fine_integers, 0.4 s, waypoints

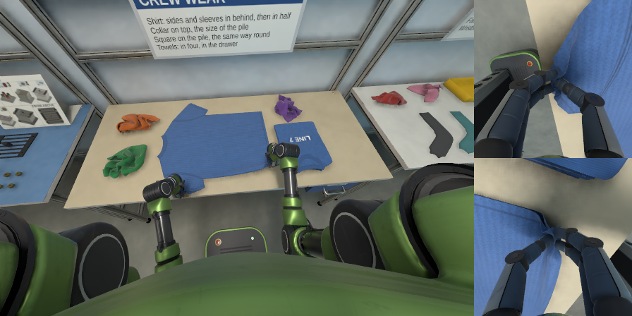R 504 -238 836, 0 0 -100, -94 -34 0, 0, tips 0 -7 146, 12 9 146, -12 8 147. L 380 254 836, 0 0 -100, 97 -26 0, 0, tips 0 9 145, 12 -2 147, -12 -1 145. Base. Head -6 60. Camera 99 -7 1639, 49 -5 -87, -10 -100 0
50432,-23813,83629,-25684,18072,-75,0,0,-732,14640,1151,871,14648,-1152,817,14737,38005,25386,83632,24893,19162,19,0,0,924,14461,1151,-153,14654,-1152,-136,14500,0,0,0,-998,10521

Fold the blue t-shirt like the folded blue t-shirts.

45241,-23798,83970,-25640,18052,4,0,0,2903,12076,1151,-1815,13176,-1151,-2078,13052,34881,25422,83913,24997,19074,-13,0,0,-2261,12366,1152,2542,12933,-1152,2122,13112,75,-43,-1,-1173,10532
